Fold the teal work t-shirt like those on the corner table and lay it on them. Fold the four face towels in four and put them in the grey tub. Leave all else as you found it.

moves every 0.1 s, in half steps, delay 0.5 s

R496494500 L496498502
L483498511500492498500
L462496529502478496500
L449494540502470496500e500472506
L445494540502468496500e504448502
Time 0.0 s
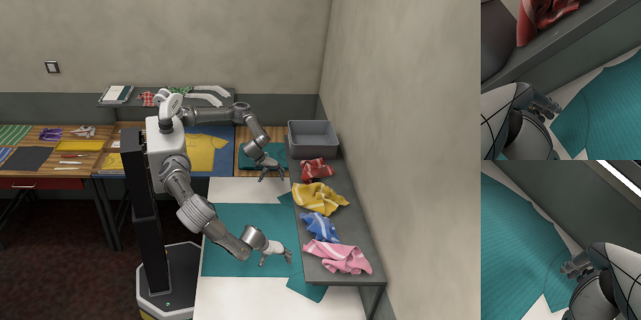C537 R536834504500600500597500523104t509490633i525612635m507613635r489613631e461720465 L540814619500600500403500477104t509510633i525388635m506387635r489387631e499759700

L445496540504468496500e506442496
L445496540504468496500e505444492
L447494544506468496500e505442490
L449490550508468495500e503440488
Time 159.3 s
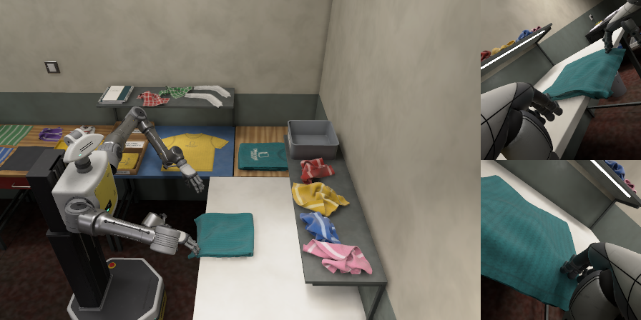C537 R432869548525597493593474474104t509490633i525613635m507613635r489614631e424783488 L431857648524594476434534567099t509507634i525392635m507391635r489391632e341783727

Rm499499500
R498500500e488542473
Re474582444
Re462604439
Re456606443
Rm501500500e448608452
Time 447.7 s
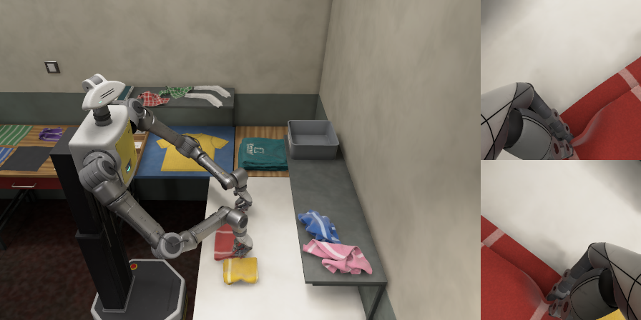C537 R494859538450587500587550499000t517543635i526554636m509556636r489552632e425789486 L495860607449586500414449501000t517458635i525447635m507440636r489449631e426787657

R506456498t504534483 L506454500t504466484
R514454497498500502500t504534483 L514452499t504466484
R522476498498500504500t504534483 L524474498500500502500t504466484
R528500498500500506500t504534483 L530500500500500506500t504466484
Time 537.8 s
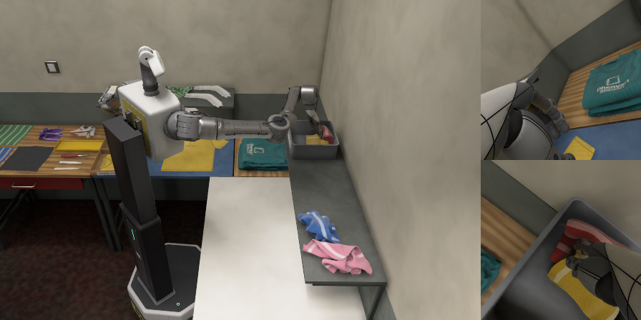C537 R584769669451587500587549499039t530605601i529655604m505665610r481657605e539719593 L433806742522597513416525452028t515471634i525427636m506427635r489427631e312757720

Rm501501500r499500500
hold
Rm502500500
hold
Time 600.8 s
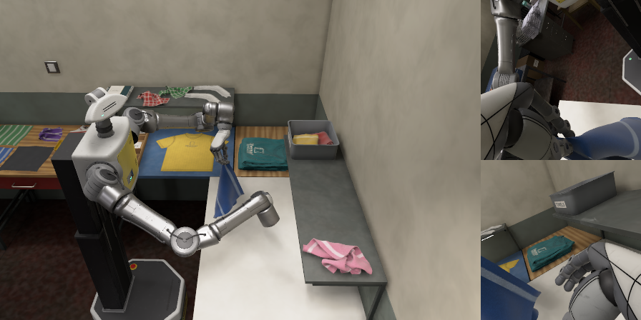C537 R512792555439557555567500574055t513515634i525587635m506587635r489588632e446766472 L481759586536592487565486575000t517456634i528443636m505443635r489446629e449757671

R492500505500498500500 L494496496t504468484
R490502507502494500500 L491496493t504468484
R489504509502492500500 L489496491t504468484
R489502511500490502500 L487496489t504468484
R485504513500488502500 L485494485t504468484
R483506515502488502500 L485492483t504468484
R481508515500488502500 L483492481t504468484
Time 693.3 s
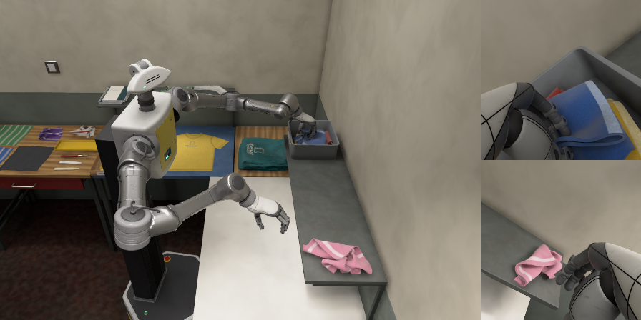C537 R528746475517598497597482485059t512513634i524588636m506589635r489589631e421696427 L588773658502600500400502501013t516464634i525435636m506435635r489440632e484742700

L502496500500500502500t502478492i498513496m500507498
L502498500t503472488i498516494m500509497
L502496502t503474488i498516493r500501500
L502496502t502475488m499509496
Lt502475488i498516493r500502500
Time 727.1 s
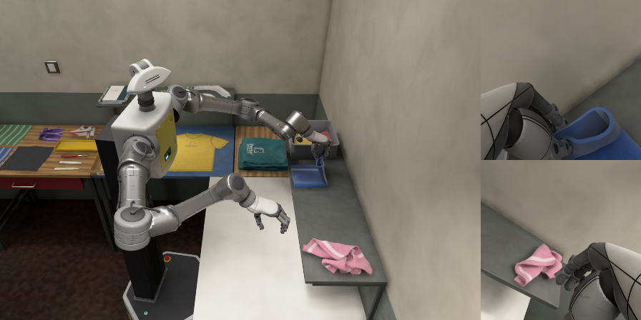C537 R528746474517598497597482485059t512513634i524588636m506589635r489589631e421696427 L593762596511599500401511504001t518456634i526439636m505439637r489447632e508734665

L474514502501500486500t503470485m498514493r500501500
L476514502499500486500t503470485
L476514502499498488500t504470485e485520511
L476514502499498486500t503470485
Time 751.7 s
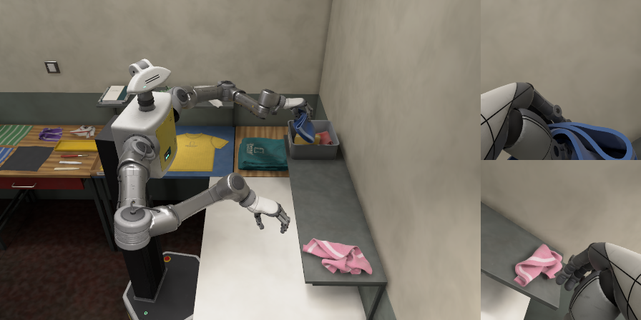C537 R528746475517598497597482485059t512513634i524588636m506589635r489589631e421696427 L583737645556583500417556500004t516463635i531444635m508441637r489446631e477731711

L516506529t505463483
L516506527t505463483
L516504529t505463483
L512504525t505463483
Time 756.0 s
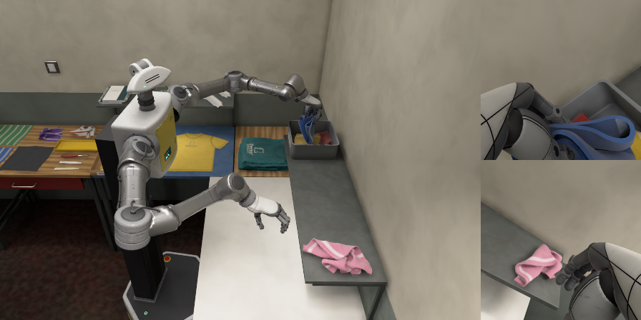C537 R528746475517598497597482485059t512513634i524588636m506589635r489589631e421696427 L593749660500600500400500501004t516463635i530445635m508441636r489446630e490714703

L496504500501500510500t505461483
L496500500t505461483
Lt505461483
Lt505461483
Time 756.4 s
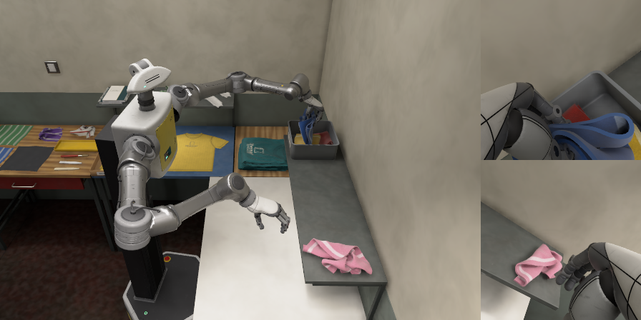C537 R528746475517598497597482485059t512513634i524588636m506589635r489589631e421696427 L593751660487599500401487501004t516464635i530445635m508442636r489446630e494713699

Lt505461483
Lt505461483
L498498500t505461483
Lt505461483
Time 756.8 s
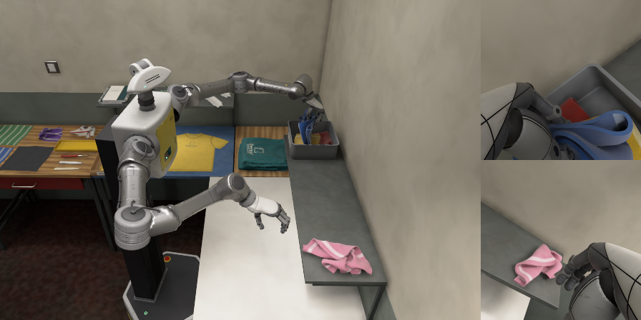C537 R528746475517598497597482485059t512513634i524588636m506589635r489589631e421696427 L593753660480598500402480501004t516464636i530445635m508442636r489446630e497712696

Lt505461483
Lt505461483
Lt505461483
Lt505461483
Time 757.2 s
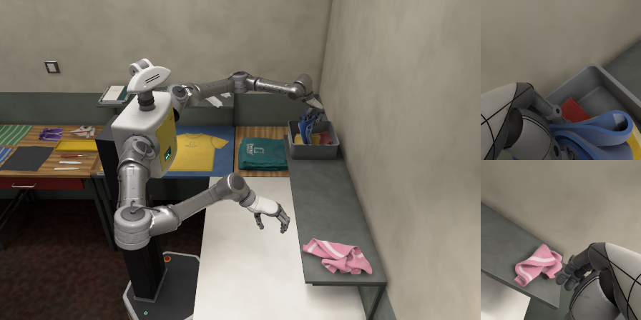C537 R528746475517598497597482485059t512513634i524588636m506589635r489589631e421696427 L592753660480598501402480501004t516464636i530445635m508442636r489446630e497712696

Lt505461483
Lt505461483
Lt505461483
Lt505461483
Lt505461483
Lt505461483
Lt505461483
Lt505461483
Lt505461483
Lt505461483
Lt505461483
Lt505461483
L496498500t505461483
L490502501498500502500t505461483
L484506501498500504500t505461483
L482506501500500504500t505461483
L482506499500500504500t505461483
L482508499500500504500t505461483
L482508499500500506500t505461483
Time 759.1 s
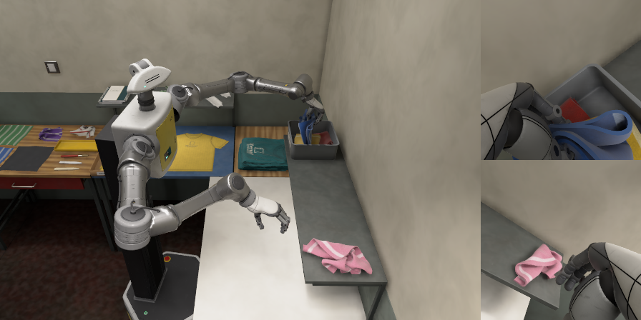C537 R528746475517598497597482485059t512513634i524588636m506589635r489589631e421696427 L592753660480598500402480501004t516464636i530445635m508442636r489446630e497712696

L482506499t505461483
L486506499498500504500t505461483
L494510500499500508500t505461483
L502514502501500510500t505461483
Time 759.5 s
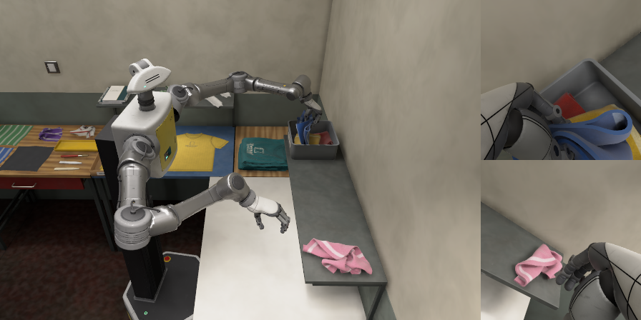C537 R528746475517598497597482485059t512513634i524588636m506589635r489589631e421696427 L589755660477597500403477501004t516464636i530445635m508442636r489446630e495712698

L506516500501500510500t505461483
L506516500501500508500t505461483
L504516500501500508500t505461483
L504514502501500510500t505461483
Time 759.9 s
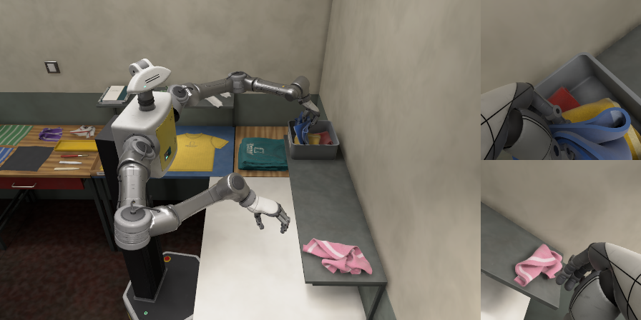C537 R528746475517598497597482485059t512513634i524588636m506589635r489589631e421696427 L586757660474597500403474501004t516464636i530445635m508442636r489446630e494713699

L506512502501500510500t505461483
L510510499501500508500t505461483
L512510499501500508500t505461483
L512512499501500510500t505461483
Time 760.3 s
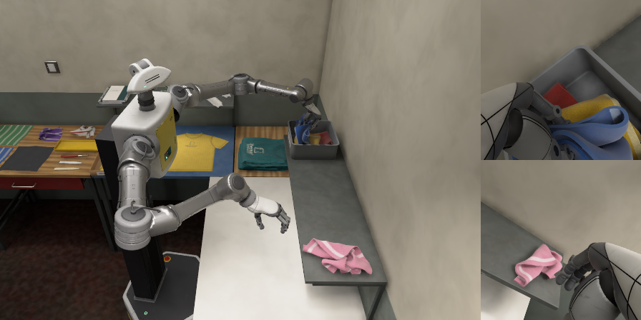C537 R528746475517598497597482485059t512513634i524588636m506589635r489589631e421696427 L588761660467595500405467501004t516464636i530445635m508442636r489447630e497714695

L510510499501500510500t505461483
L510510501501500508500t505461483
L508506501500500506500t505461483
L506504502500500504500t505461483
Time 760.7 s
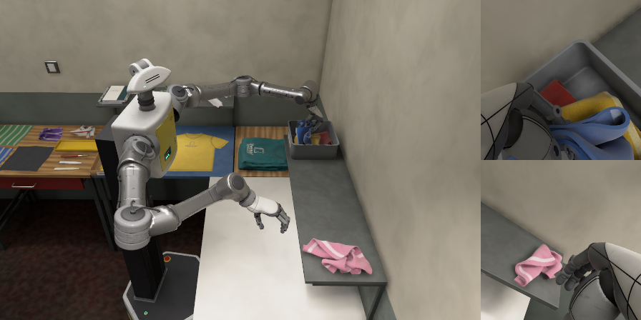C537 R528746475518598497597482485059t512513634i524588636m506589635r489589631e421696427 L590764660461592500408461501004t516464636i530445635m508442636r489447630e501714690

L504504502500500504500t505461483
L506504500500500504500t505461483
L506506500500500504500t505461483
L504504500500500504500t505461483
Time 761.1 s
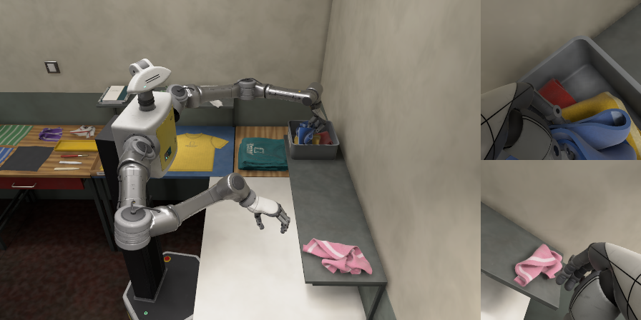C537 R528746475517598497597482485059t512513634i524588636m506589635r489589631e421696427 L593767660454589500411454501004t516464636i530445635m508442636r489447630e506714682

L500500500t505461483
Lt505461483
Lt505461483
Lt505461483
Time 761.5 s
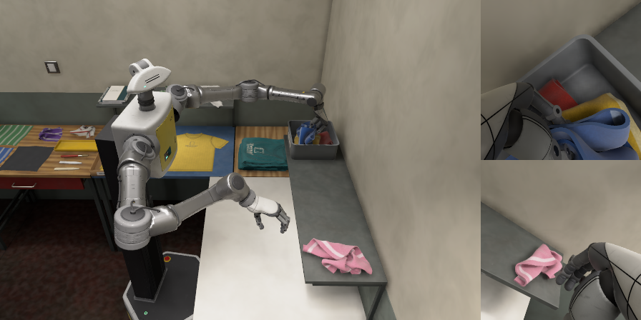C537 R528746475518598497597482485059t512513634i524588636m506589635r489589631e421696427 L595768660451587500413451501004t516464636i530445635m508442636r489447630e509714676

L496500500t505461483
Lt505461483
Lt505461483
Lt505461483
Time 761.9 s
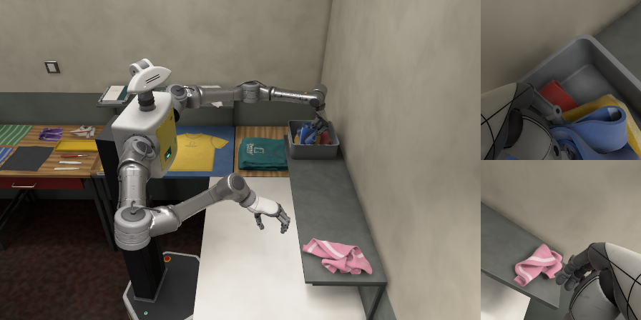C537 R528746475517598497597482485059t512513634i524588636m506589635r489589631e421696427 L595768660450587500413450500004t516464636i530445635m508442636r489447630e510714672

Lt505461483
Lt505461483
L498498502t505461483
L502498502500500498500t505461483
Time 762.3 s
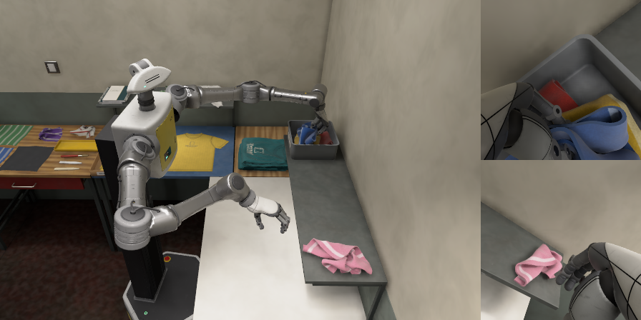C537 R528746475517598497597482485059t512513634i524588636m506589635r489589631e421696427 L596769660450587500413450501004t516464636i530445635m508442636r489447630e510714672

L504498500500500496500t505461483
L502498500500500496500t505461483
L502498502t505461483
L504498502500500496500t505461483
L504498500t505461483
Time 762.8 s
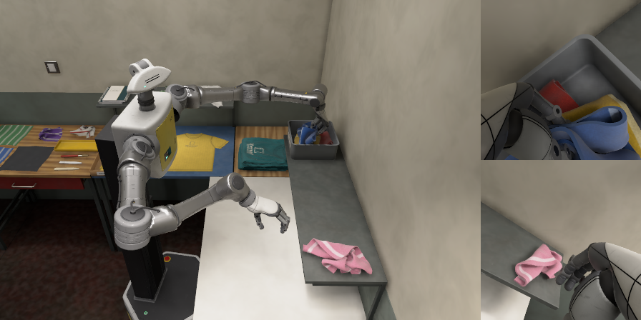C537 R528746475518598497597482485059t512513634i524588636m506589635r489589631e421696427 L596768660451587500413451501004t516464636i530445635m508442636r489447630e511714672

L504500502502500496500t505461483
L504500500t505461483
L504500500500500498500t505461483
L504500500500500496500t505461483
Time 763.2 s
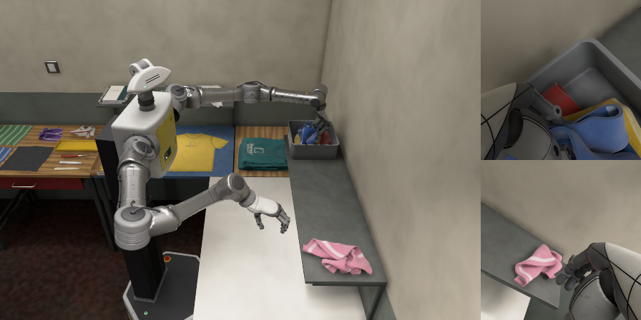C537 R528746475517598497597482485059t512513634i524588636m506589635r489589631e421696427 L598769660453588500412453501004t516464636i530445635m508442636r489447630e511713671

L504502500500500496500t505461483
L500502502t505461483
Lt505461483
Lt505461483
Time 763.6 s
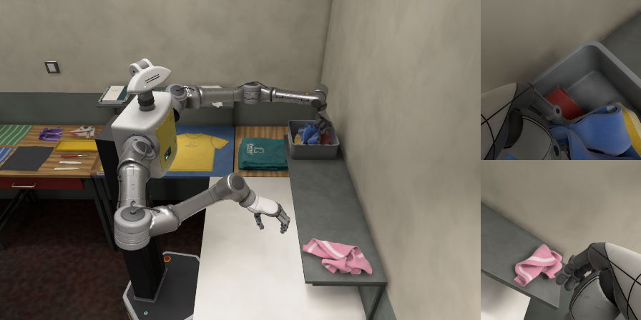C537 R528746475517598497597482485059t512513634i524588636m506589635r489589631e421696427 L600769660455589501411455500004t516464636i530445635m508442636r489447630e512713669

Lt505461483
L494498500t505461483
Lt505461483
L496498500t505462483i491516493m498512494r500501499
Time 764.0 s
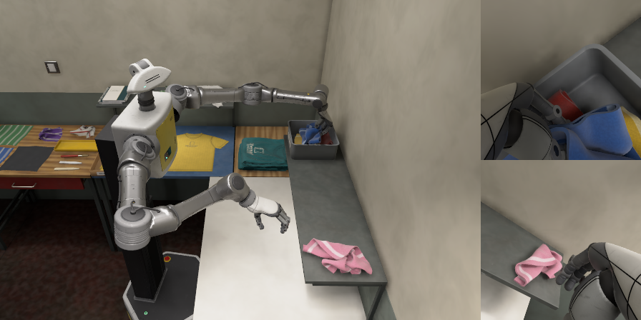C537 R528746475517598497597482485059t512513634i524588636m506589635r489589631e421696427 L602769660456590500410456500004t516464636i530445635m508442636r489447630e512713667

L498500500t503475490i493507496m498505496r500495500
L498502498t500495497i495493500m499493499r500488501
L498502498t499506499i498487500m499488499r500484501
L498498500500500498500t499508499i499487499m500489499r500486501
L498496500500500496500t499509500i498489499m500492499r500493500
L498498500500500496500t499504500i498496500m500497500
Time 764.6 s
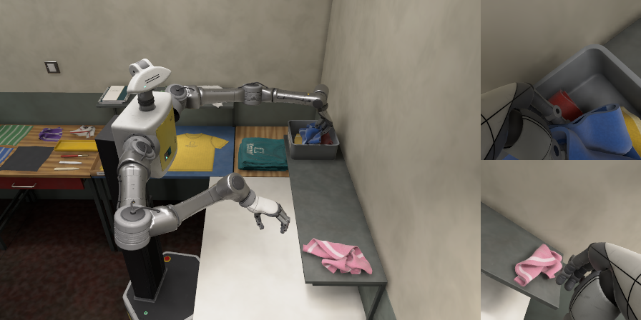C537 R528746475517598497597482485059t512513634i524588636m506589635r489589631e421696427 L602769660456590500410456501005t516464636i529444636m508442636r489446630e513713666

L496498500500500496500t500501500i499500500m500500501
L496496500500500494500t500499500i500502500
L498496502500500494500m500501500
L498498500500500496500t500499500
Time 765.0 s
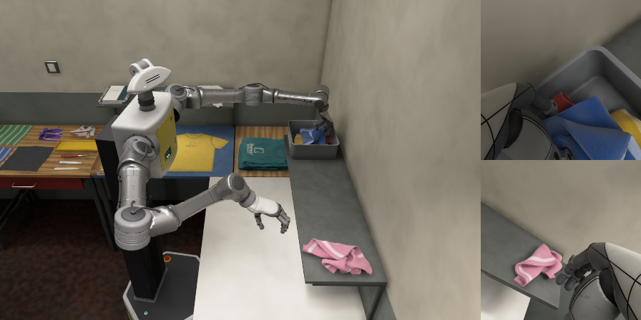C537 R528746475517598497597482485059t512513634i524588636m506589635r489589631e421696427 L603770659457590500410457501024t515469634i526429635m507429635r489428631e513713664

hold
L496498500
hold
hold
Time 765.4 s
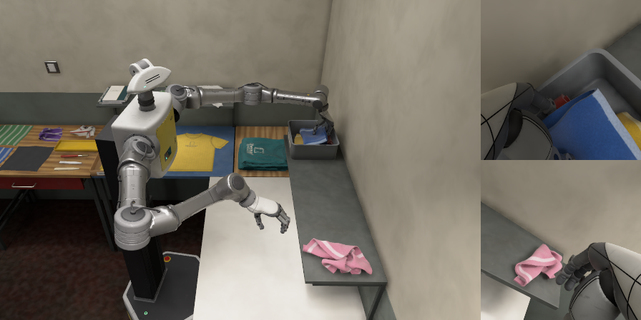C537 R528746475517598497597482485059t512513634i524588636m506589635r489589631e421696427 L604770659460592500408460501028t515471634i524428635m507428636r489428631e512714667

hold
hold
hold
hold
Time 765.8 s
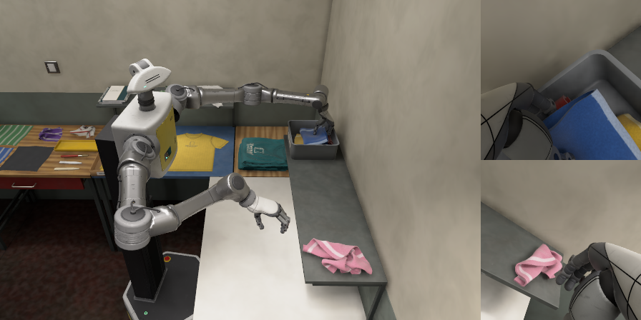C537 R528746475517598497597482485059t512513634i524588636m506589635r489589631e421696427 L605770659461592500408461501027t515471634i524428635m507428635r489428631e512714667

L492498499
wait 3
L498496504501500490500t500501500i500499500m500499500r500499500
L500494504501500480500t499505500i500495500m500495500r500495500
L500496506500500476500t499508500i500492500m500492500r500492500
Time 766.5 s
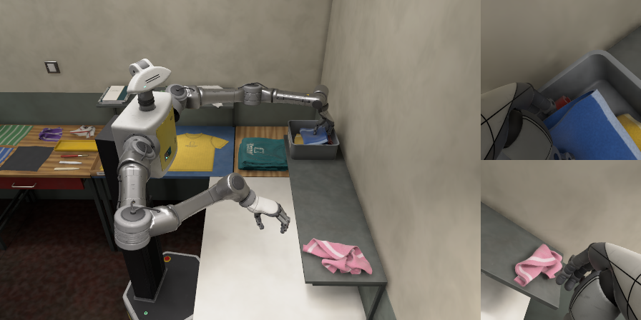C537 R528746475517598497597482485059t512513634i524588636m506589635r489589631e421696427 L605770659461592500408461501027t515471634i524428635m507428635r489428631e512714667

L500496504498500476500t498510500i500490500m500490500r500490500e477510546
L500494502498500476500t498510500i500490500m500490500r500490500
L502494500498500476500
L500492500498500478500
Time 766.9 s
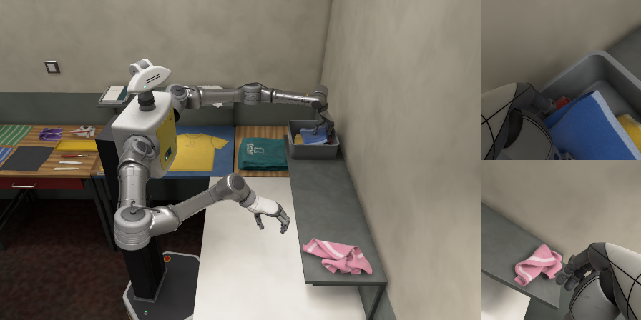C537 R528746474517598497597482485059t512513634i524588636m506589635r489589631e421696427 L605769659464593501407464501027t515471634i524428635m507428635r489427631e511715670

L498490500498500478500
L498490500498500476500
L498488502500500476500
L498484502501500480500
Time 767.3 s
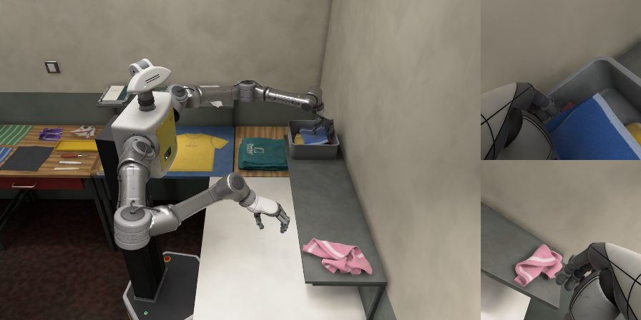C537 R528746475517598497597482485059t512513634i524588636m506589635r489589631e421696427 L607769660481598501402481501049t513482634i524416635m507416635r489416631e505717683

L498480500499500486500
L498478500499500490500
L500472500500500494500
L500466500
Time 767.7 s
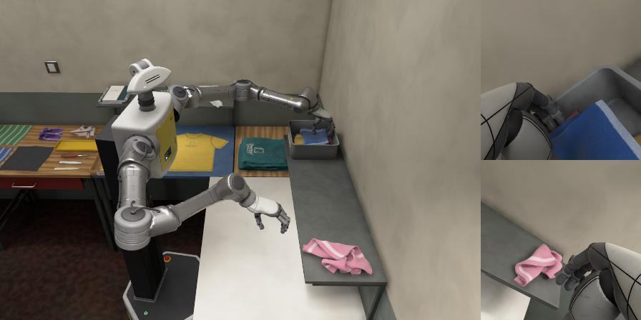C537 R528746475517598497597482485059t512513634i524588636m506589635r489589631e421696427 L608767660498600500400498501056t513485634i525413635m507413635r489413631e499720691

L498462498
L494456498500500502500
L490454501500500506500
L492468501498500506500
